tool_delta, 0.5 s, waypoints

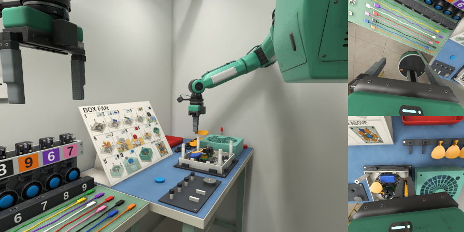R 109 201 1037, 0 100 0, 35 0 94, 8. L -204 13 359, 0 100 0, 30 0 96, 110. Base. Camera 336, 0 13 99, 100 -1 0

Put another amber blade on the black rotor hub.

R415417513501499484492 L500500500500500500500 B500500500
